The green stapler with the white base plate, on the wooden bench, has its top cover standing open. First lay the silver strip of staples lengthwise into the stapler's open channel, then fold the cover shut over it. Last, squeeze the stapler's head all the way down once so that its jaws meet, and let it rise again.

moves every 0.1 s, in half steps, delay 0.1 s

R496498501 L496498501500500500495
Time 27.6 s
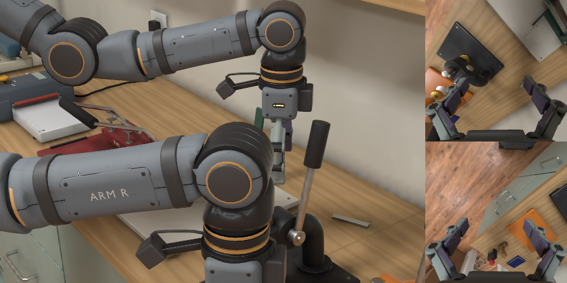C525 R503631395500600500518500598106e423582410 L523628502500600500519500598106e443582517

L502498506499502498500
L509500514497504492482
L522500528495510485500
L536504545490514478475
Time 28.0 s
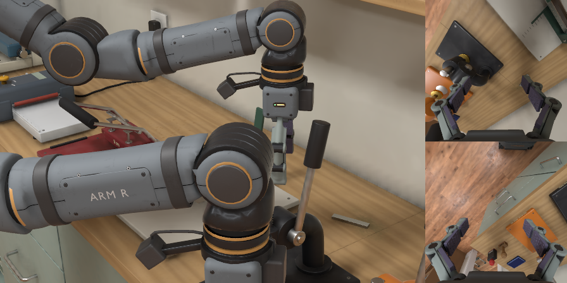C525 R503631395500600500518500598106e423582410 L524628503502600499520500598094e443582517

L548506560488520472500
L557508567487522468480
L560506571487524467500
L560506571488524464478
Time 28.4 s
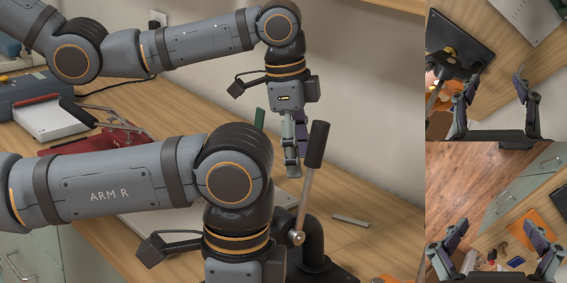C525 R503631395500600500518500598106e423582410 L532630512516598492531503595064e442584524

L560506571488524464500
L560506571488524464480
L559504569486522465500
L557504567486522465488
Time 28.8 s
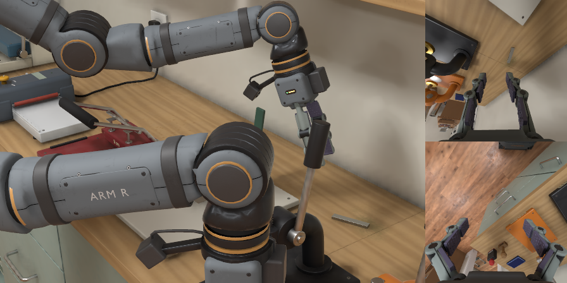C525 R503631395500600500518500598106e423582410 L542631523532593481544503590037e442584534

L550504559488518470500
L537502547492514475500
L523500530494510483500
L509498514
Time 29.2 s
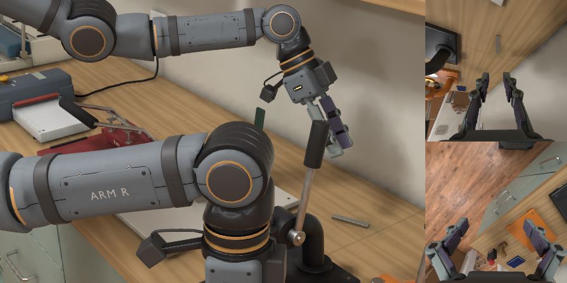C525 R503631396500600500518500598106e423582410 L551632532544585471553501585030e444580541

hold
hold
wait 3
L495496497
L492494496
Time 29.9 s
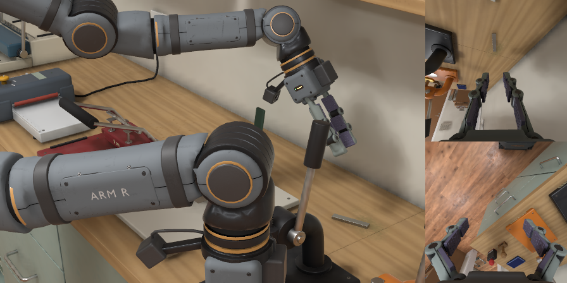C525 R503631396500600500518500598106e423582410 L552633533546584470555500584030e444579542

hold
L492494496
hold
hold
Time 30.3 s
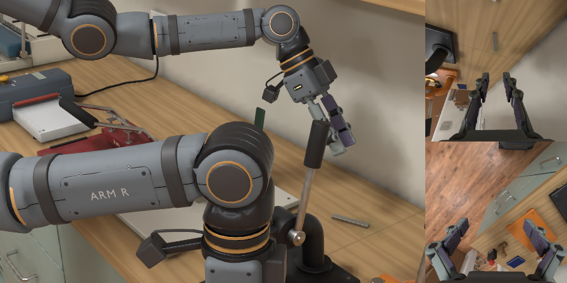C525 R503631396500600500518500598106e423582410 L552632533546584470555500584030e444580542

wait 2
R496506499e504502499 L496506499e505504496
R496522499e504518499 L496520499e505518496
R496542499e504536499 L496540499e505534496
R497558499e504546499 L496558499e506544494
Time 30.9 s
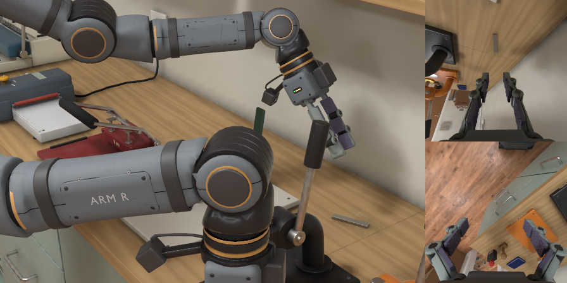C525 R503633396500600500518500598106e423584410 L551634533546584470555500584030e444581542

R497566499e504550499 L496564499e506548494
R497564499e504550499 L495562497e506548494
R497556499e504548499 L495554497e505548496
R496552499e504548499 L495550497e505548496
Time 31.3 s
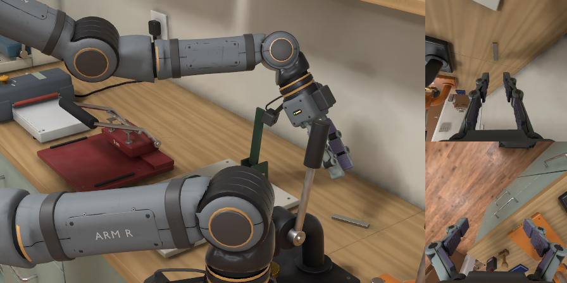C525 R503643395500600500518500598106e422592410 L551645533546584470555500584030e444589542

R496550499e504548499 L496548499e505548496
R496550499e504548499 L496548499e505548496
R497546499e506548498 L496546499e505548496
R497536499e506544498 L496536499e506546498
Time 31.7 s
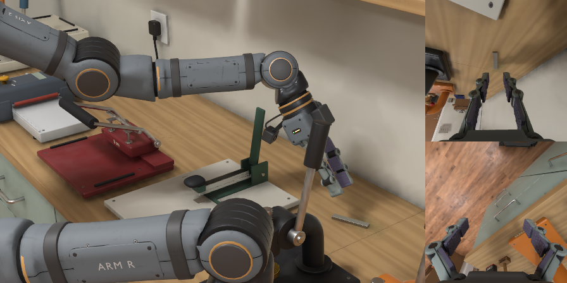C525 R503652395500600500518500598106e422601410 L551654533546584470555500584030e444598542

L496520499
hold
hold
hold
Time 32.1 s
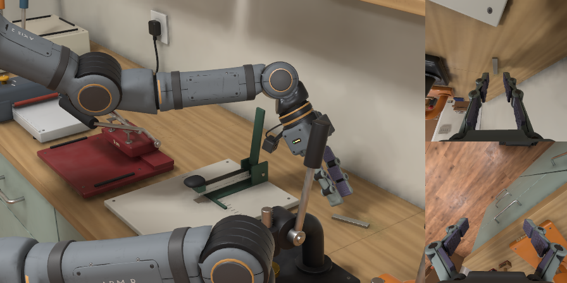C525 R503656395500600500518500598106e423608410 L551657533546584470555500584030e444605543

hold
hold
L497508497
L496520495
L496534495
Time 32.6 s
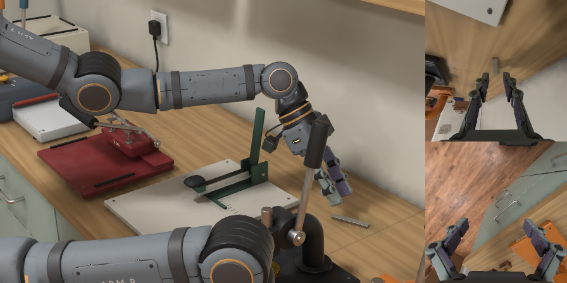C525 R503656395500600500518500598106e423608410 L551658533546584470555500584030e444605543

L496540495
L495534497
L495524497502500499500
hold
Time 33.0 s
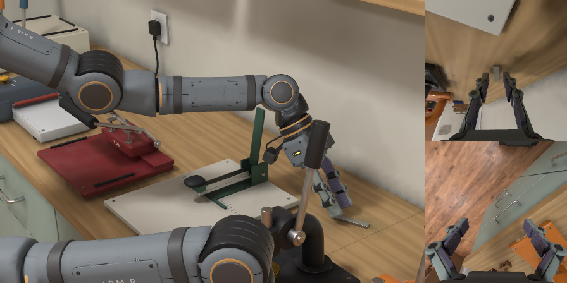C525 R503656395500600500518500598106e423608410 L552664532546584470555500584030e445604541

L496504499
hold
hold
hold
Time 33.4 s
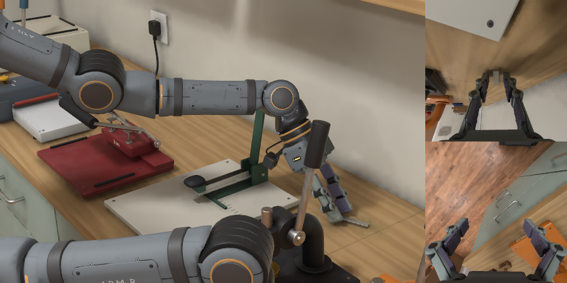C525 R503656395500600500518500598106e423608410 L552666532546584470555500584030e445603541

L493496498500500500478
hold
hold
L496496499
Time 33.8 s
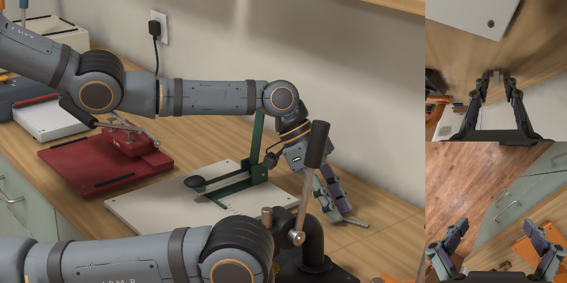C525 R503656395500600500518500598106e423608410 L551666532546584470555500584027e445604541

hold
hold
hold
hold
L496484499500498500500
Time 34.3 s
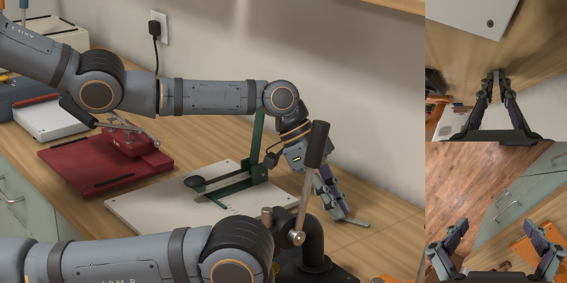C525 R503656395500600500518500598106e423608410 L552666532546584470555500584011e445603541

L494468500501494502500
L486444503501486502500
L477428506499476504500
L460426514499466504500
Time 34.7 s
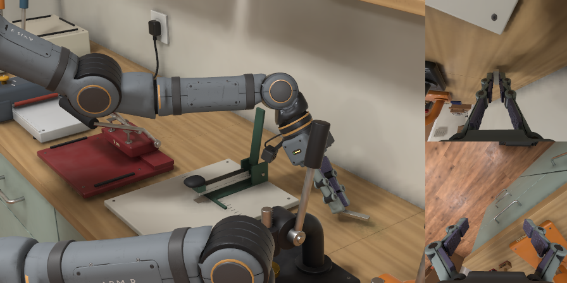C525 R503656395500600500518500598106e423608410 L551661533546584473551500586011e444605541

L443434519499460504500
L430452524500456506500
L422468526498454507500
L419478528498454507500
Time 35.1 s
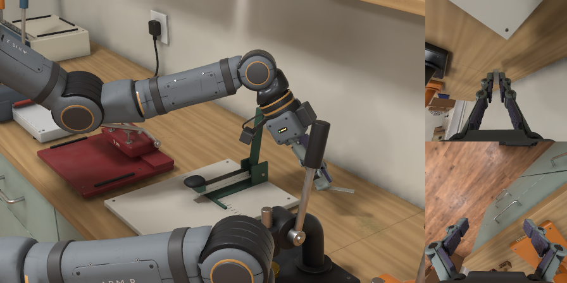C525 R503656395500600500518500598106e423607410 L542651536549586483531501595011e435615546

L417484528498454507500
L415484531500454506500
L415486531501454508500
L415486531501454508500
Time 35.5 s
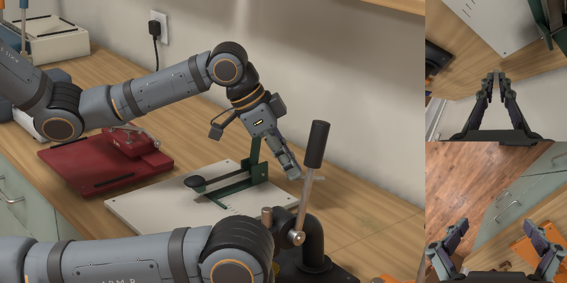C525 R503656395500600500518500598106e423607410 L529648541549587495505502600011e425622551

L415486529499454509500
L414486531498454507500
L414486531500454506500
L414486531500454506500
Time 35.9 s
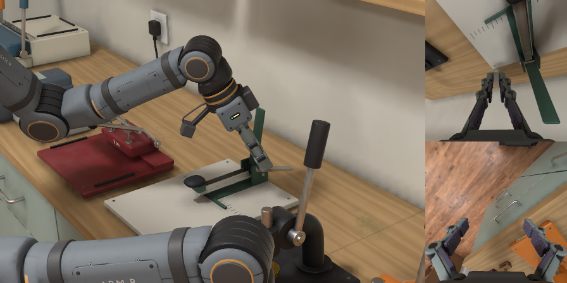C525 R503656395500600500518500598106e423607410 L516646546545589507480503598011e417624557

L415488531501452508500
L417496530501454508500
L421506529501456508500
L439518521500468506500
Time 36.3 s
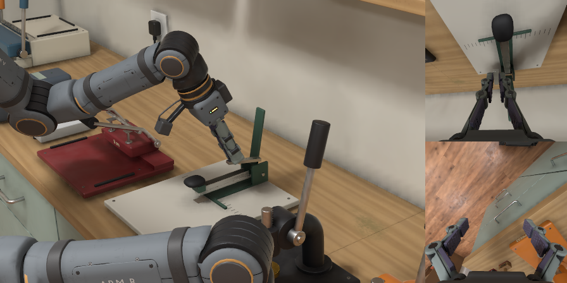C525 R503656395500600500518500598106e423607410 L502645551539590518455501589011e410624564

L460524514499478504500
L479520507
hold
hold
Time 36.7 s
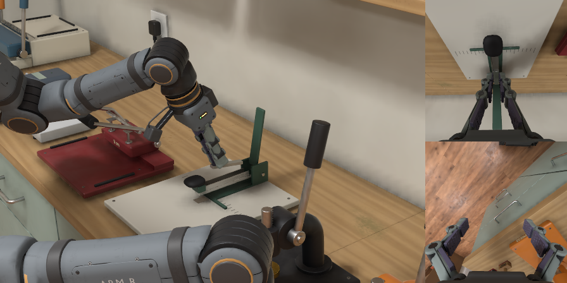C525 R503656395500600500518500598106e423607410 L496648553534591523445500583011e405624567

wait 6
L500500500
hold
hold
hold
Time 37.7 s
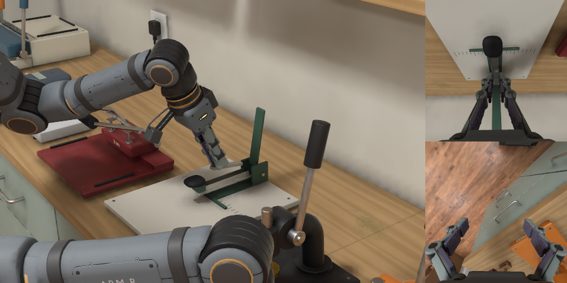C525 R503656395500600500518500598106e423607410 L496649553534591523445500583011e405625567

hold
L497500499
L497504499
L497508497501498497500
L496510495
L496512495
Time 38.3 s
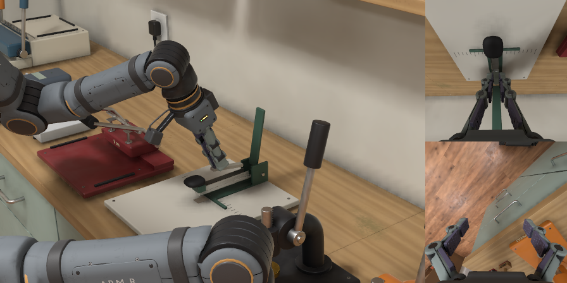C525 R503656395500600500518500598106e423607410 L497649553534591523444500583011e405625566

L497510497
L497512499
L497512499
L497514499
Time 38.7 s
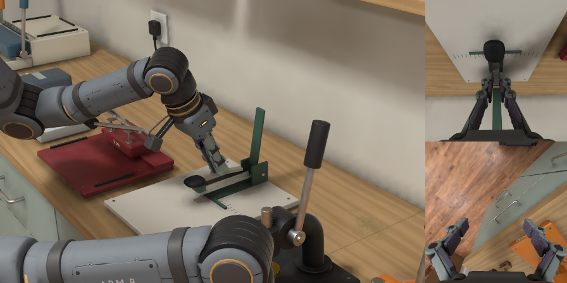C525 R503656395500600500518500598106e423607410 L496652553535591523444500583011e404626565

L497512499
L497510499
hold
hold
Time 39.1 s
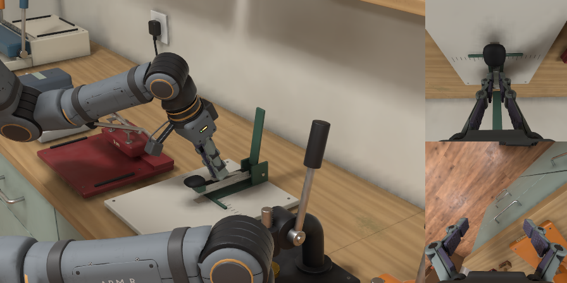C525 R503656395500600500518500598106e423607410 L496654552535591523444500583011e403627564

hold
hold
L498498501500498500510
hold
hold
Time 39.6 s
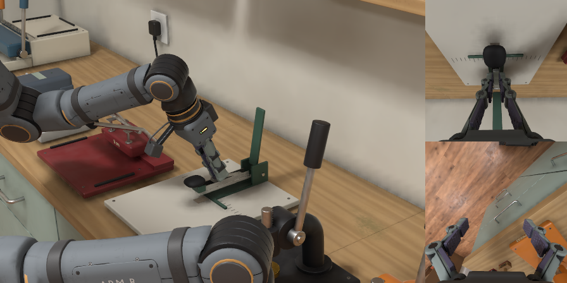C525 R503656395500600500518500598106e423607410 L496655552535591523444500583011e403627564

hold
hold
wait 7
L497484499499500498497
L500468500501500497491
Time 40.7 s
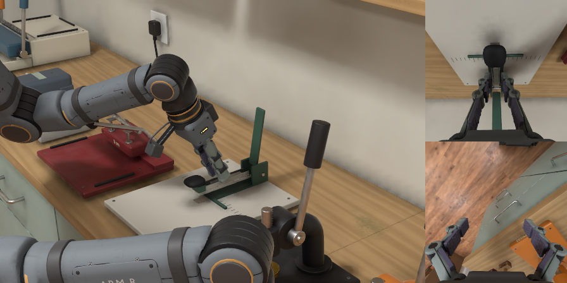C525 R503656395500600500518500598106e423607410 L496655553535591524443500582021e403627564

L508440506
L520418514503500497491
L536400526
L551392538503500497500
